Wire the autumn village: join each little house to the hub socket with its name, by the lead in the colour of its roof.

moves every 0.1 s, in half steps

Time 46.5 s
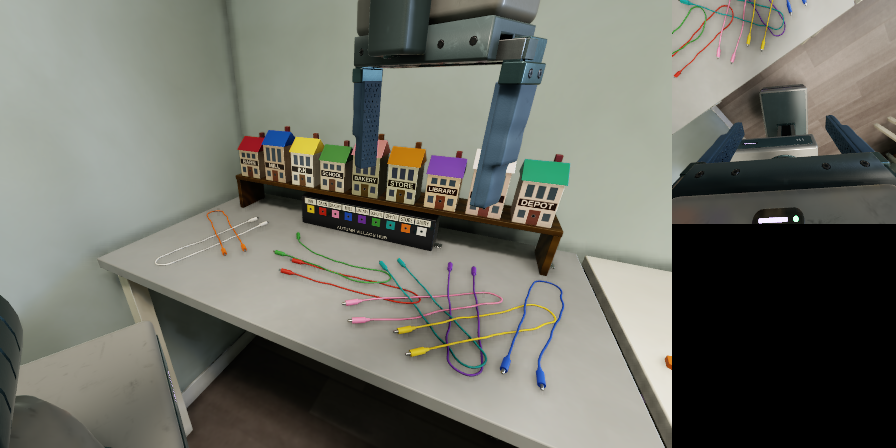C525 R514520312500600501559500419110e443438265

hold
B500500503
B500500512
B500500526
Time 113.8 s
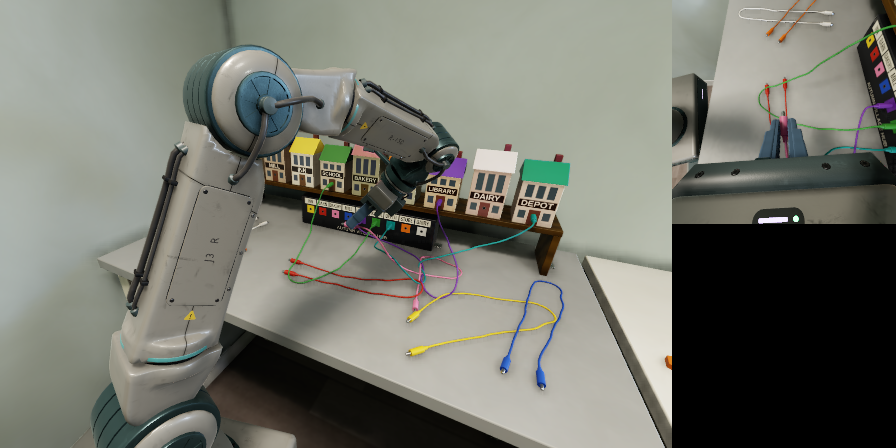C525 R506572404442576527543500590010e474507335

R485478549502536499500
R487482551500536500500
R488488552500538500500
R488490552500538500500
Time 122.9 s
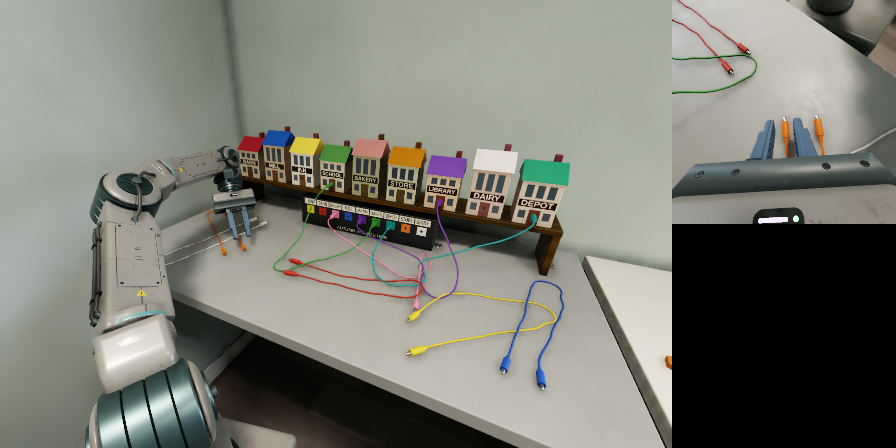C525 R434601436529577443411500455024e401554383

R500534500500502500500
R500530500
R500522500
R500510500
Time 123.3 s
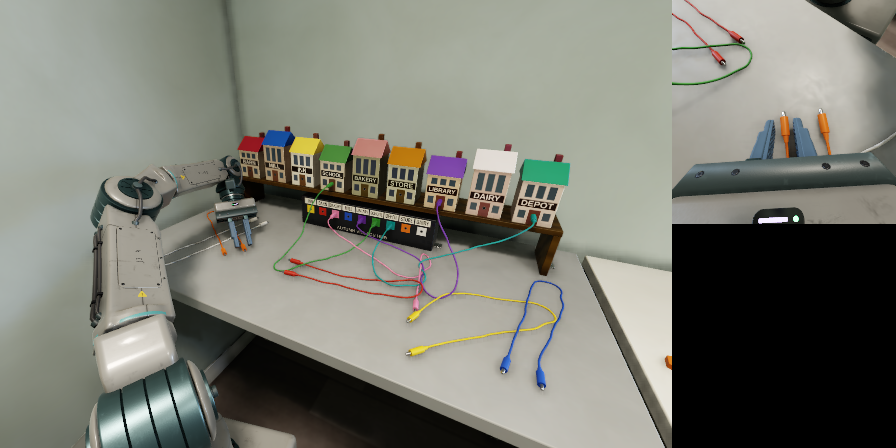C525 R434607436528577443410500455024e400556383

R500504500
hold
R502500499500500500476
hold
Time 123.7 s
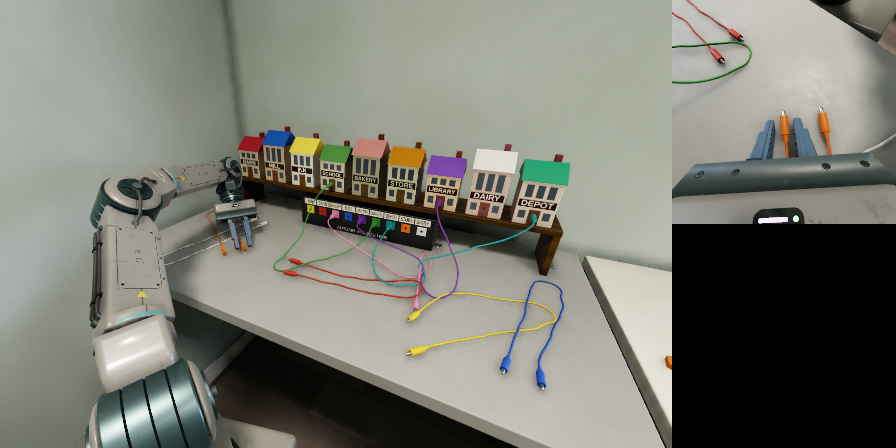C525 R434608436528577443411500455013e400557383

hold
R500500500
hold
hold
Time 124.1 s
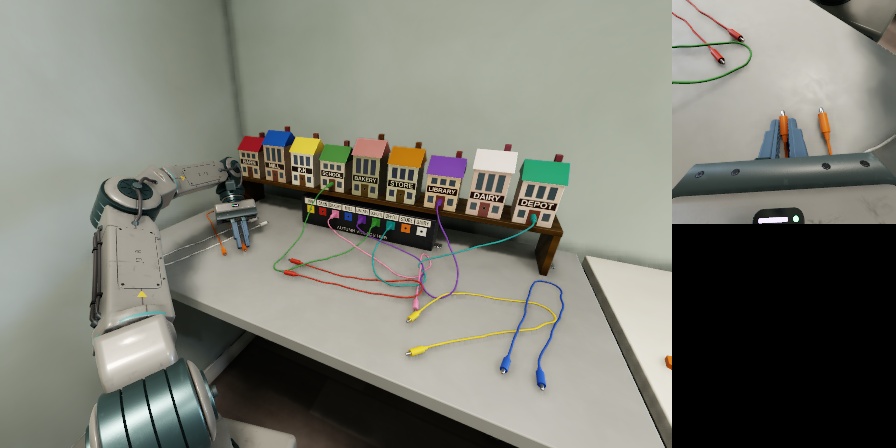C525 R434608436528577443411500455010e400557383

R502484499500494500500
R504466499500490500500
R513446498500484500500
R525432497500478500500
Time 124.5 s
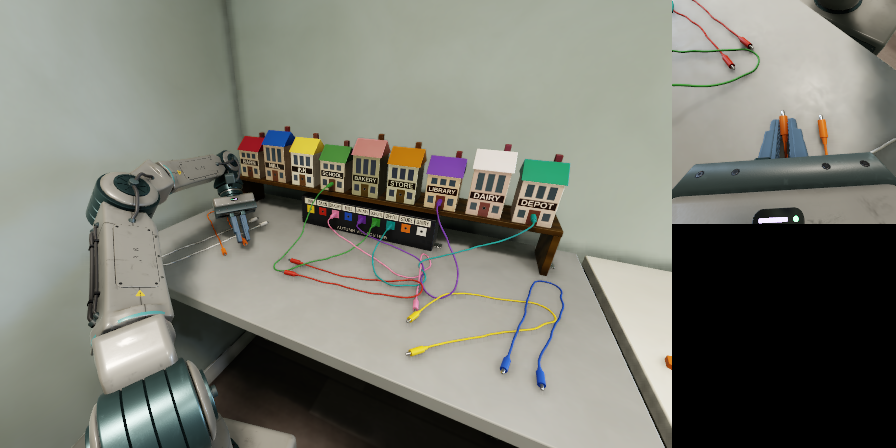C525 R435601436532577445414499449010e400553381

R541420496500472500500
R555418496500470500500
R568424496499470498500e511458478
R578430497499468498500e511460478
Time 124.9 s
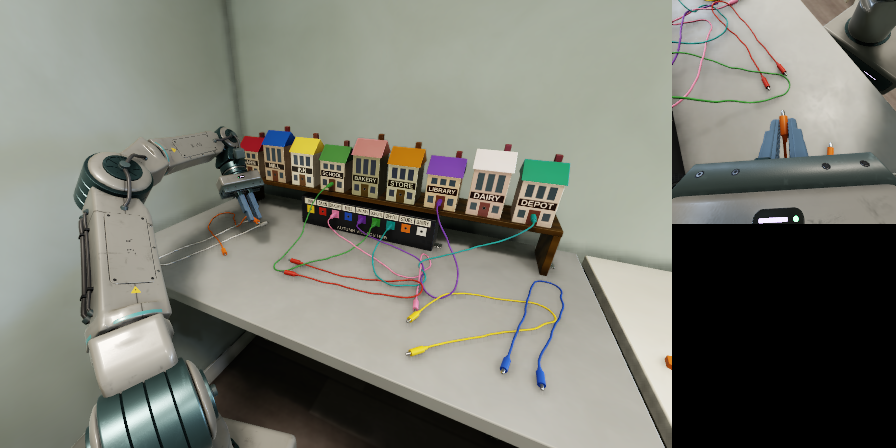C525 R446584435543577453427500432010e403543376

R587440498499464498500
R593448496500464500500
R597458496500462500500
R601466498502460499500
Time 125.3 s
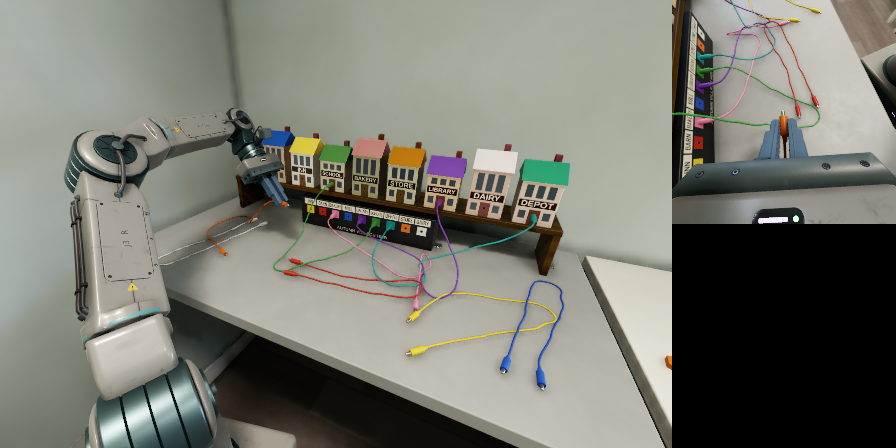C525 R466573434554577466448499415010e407533371

R599476499502460499500
R599484499499462498500
R597490499499462498500
R592496499502460499500
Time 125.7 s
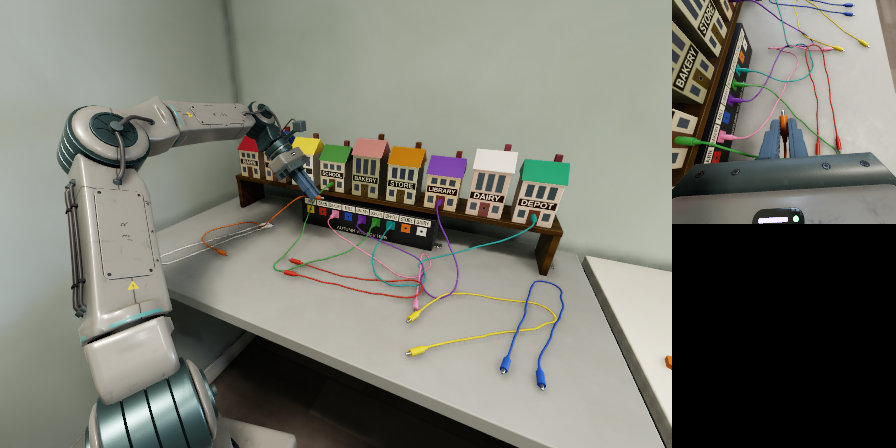C525 R488569434562576483475499403010e413524364

R589502499502460499500
R587508498500460500500
R583512501500460500500
R578516500502462499500
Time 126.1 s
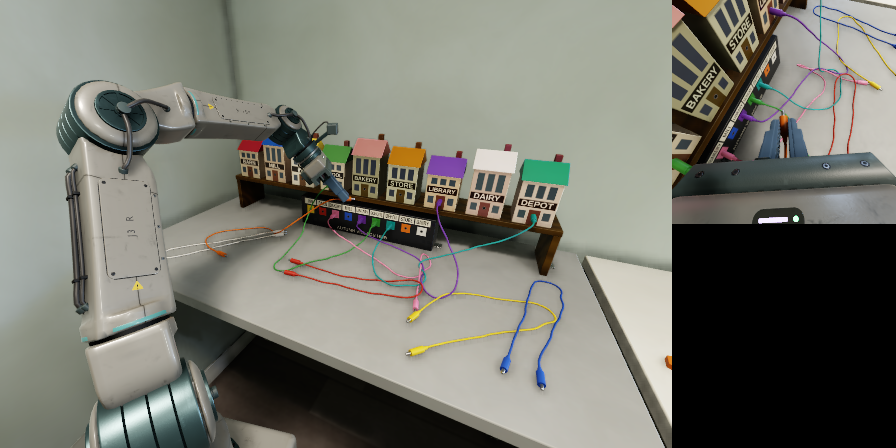C525 R507570434565576503505500400010e422516358

R575520499502462499500
R569522498501460502500
R567524498501460502500
R562528498500462500500
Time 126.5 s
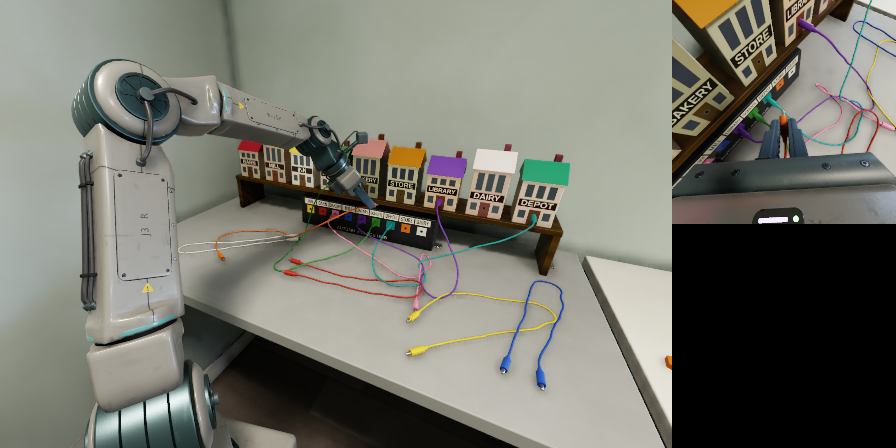C525 R522575433561576522534500406010e434511353

R556530500500462500500
R550532499502460499500
R547532497503460500500
R540534499500460500500
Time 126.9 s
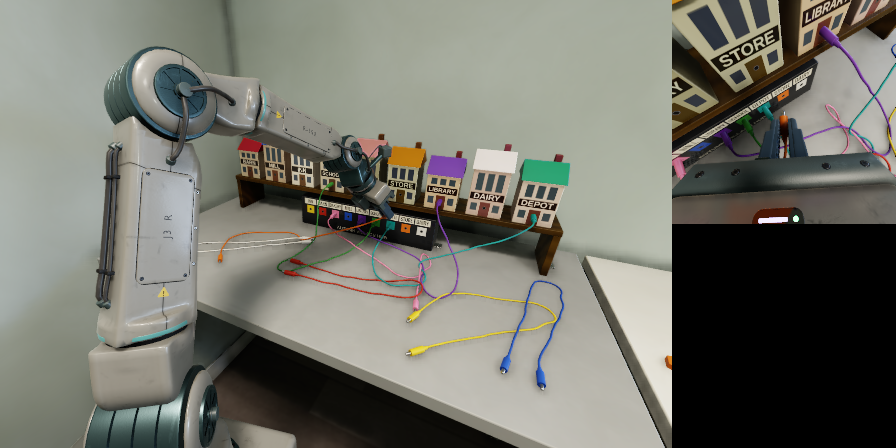C525 R534582433552576539559501420010e448507348

R536534499500462500500
R529534499500462500500
R525534497500462500500e572504477
R520536498500462500500e572508477
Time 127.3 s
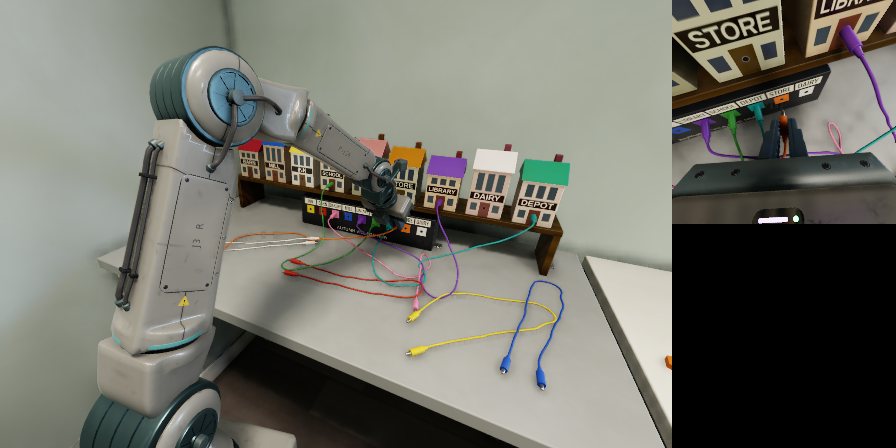C525 R541589433540576552579500439010e464507343

R514534502500466500500e564510480
R508526501500472500500
R503516500500484500500
hold
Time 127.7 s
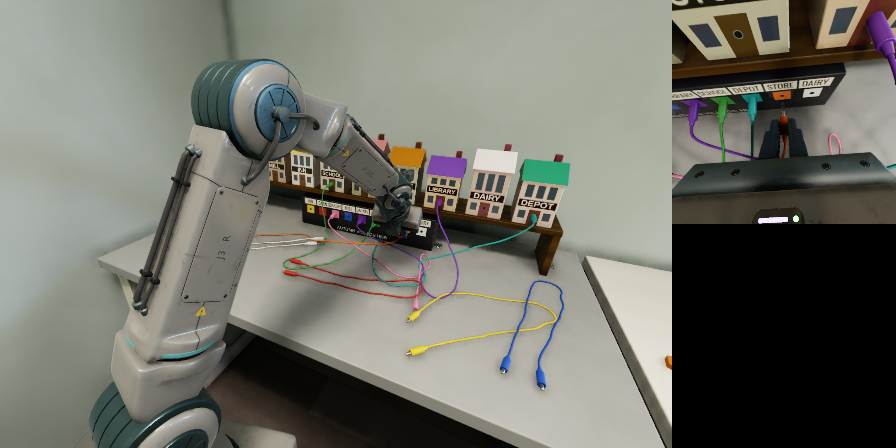C525 R543595433529575559590500456010e475509340

hold
hold
hold
R508500514
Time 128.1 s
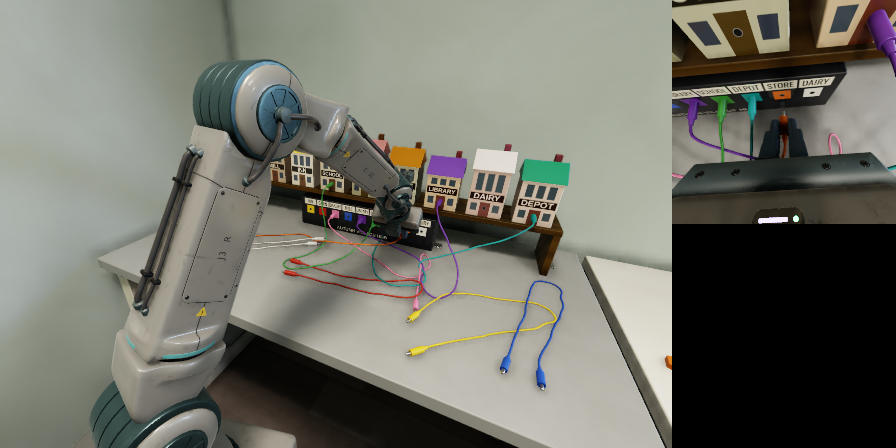C525 R543595433529575559590500456010e475509340

R513500525
R513500525
R508498519
R507498517502500499500
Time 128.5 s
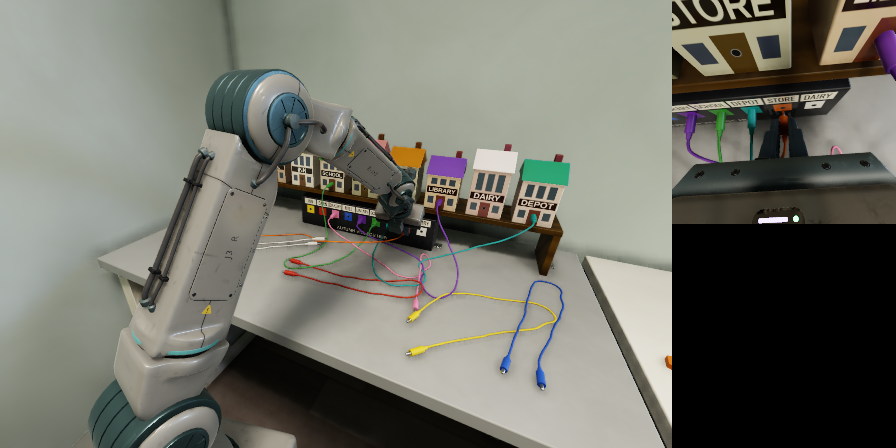C525 R545595438529576559590500456010e477511344

R509500516
R510500518502500499500
R510500525503500498500
R509500523
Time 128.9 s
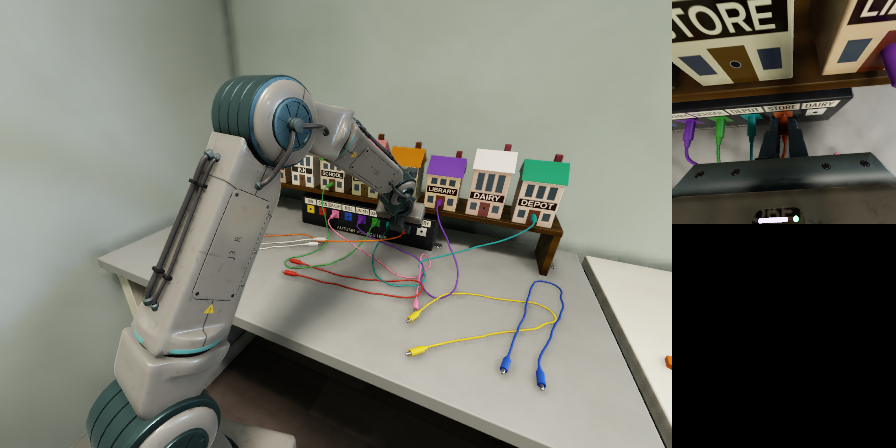C525 R546595441529575559590500456010e478513346

R507500517
R506500515
hold
R505500514
R503500508
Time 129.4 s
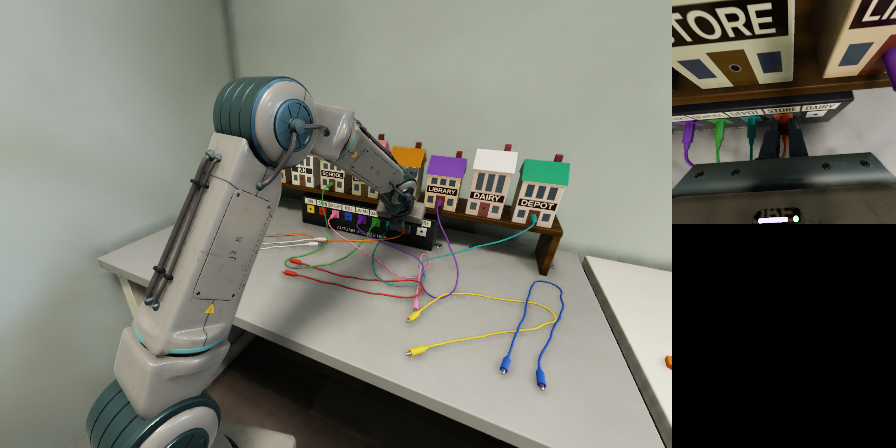C525 R546595441529576559590500456010e478513346

R500500500502500499500
R499500498
hold
hold
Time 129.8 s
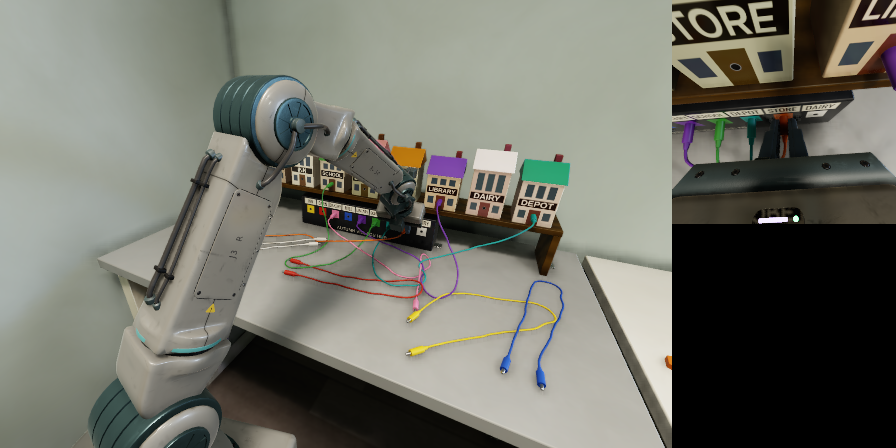C525 R546595441529575559590500456010e478513346

R500500500500500500514
hold
hold
hold
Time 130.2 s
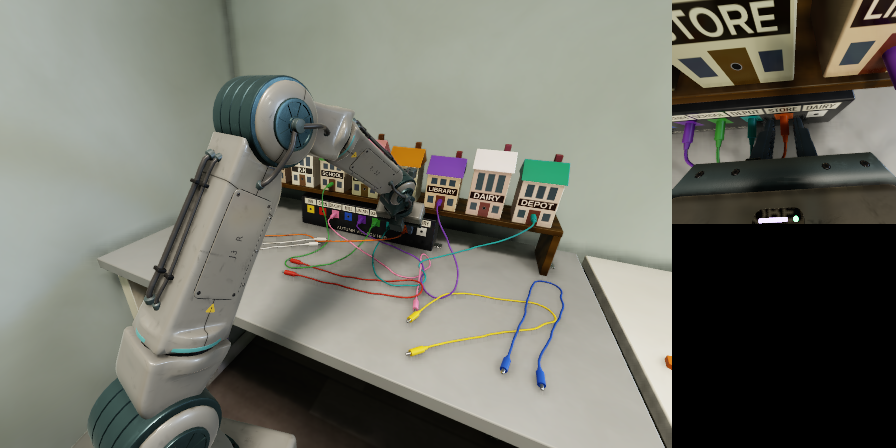C525 R546595441529575559590500456024e478513346

R498492494501502502500
R491482487501506502500
R479466480500510500500
R462454480497512500500
